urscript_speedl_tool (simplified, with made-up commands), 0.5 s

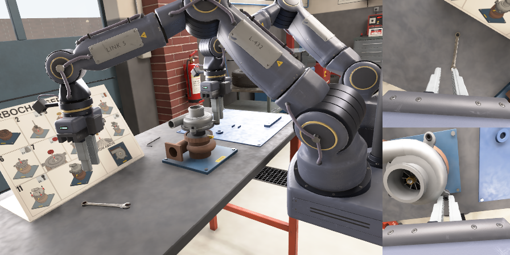R 64 257 864, 0 100 0, 65 0 76, 9. L -264 256 578, 0 100 1, 21 -1 98, 22. Base. Camera 394, -3 32 95, 100 10 0

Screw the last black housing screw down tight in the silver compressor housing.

right: speedl(in_tool([0.005, 0.011, -0.001, 0.00, 0.01, -1.71]), a=5)
right: rq_move(224)
left: speedl(in_tool([0.000, 0.000, 0.000, 0.00, 0.00, 0.00]), a=5)
left: rq_move(204)
set_base([0.000, 0.000, 0.000])
